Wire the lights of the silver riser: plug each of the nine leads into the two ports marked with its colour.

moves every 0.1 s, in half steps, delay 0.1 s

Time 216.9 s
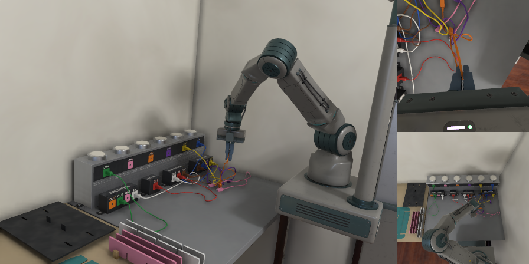C512 R540600581500600500596500473003e560494509

R504490495
R504490492
R504490492
R506490494
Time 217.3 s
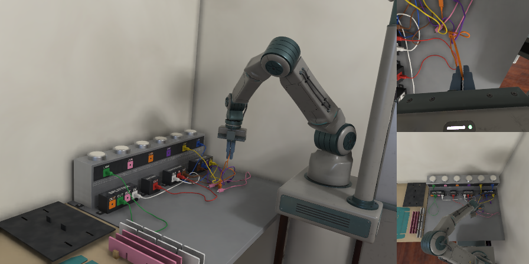C512 R541597580500600500596500473003e562493508

R507490496
R504490495
R503490493
R504490495
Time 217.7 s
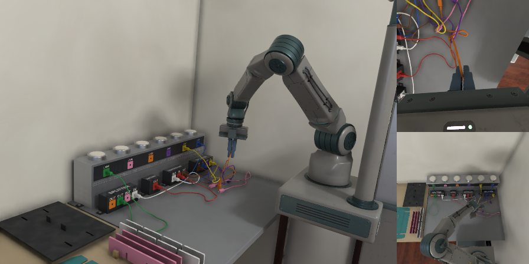C512 R542595578500600500596500473003e564491507

R506490494
R506490494
R504492495
hold
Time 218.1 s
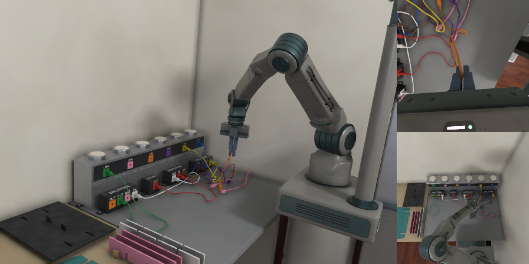C512 R543593577500600500596500473003e566490506

R502498499
hold
hold
hold
